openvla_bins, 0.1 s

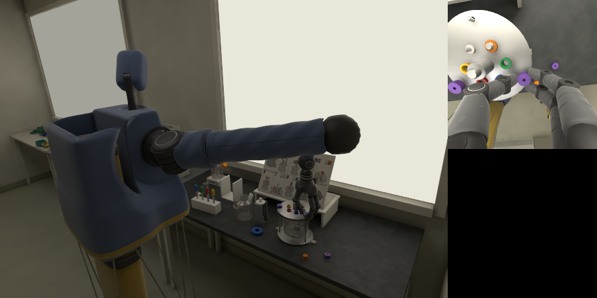R 395 307 1398, 7 94 32, 62 21 -75, 16, tips 0 -20 176, 15 20 178, -15 17 177. Base. Camera 954, -6 -94 -33

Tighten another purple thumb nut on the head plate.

128 128 128 130 162 141 1 128 128 128 128 128 128 128 127 128 128 128 128
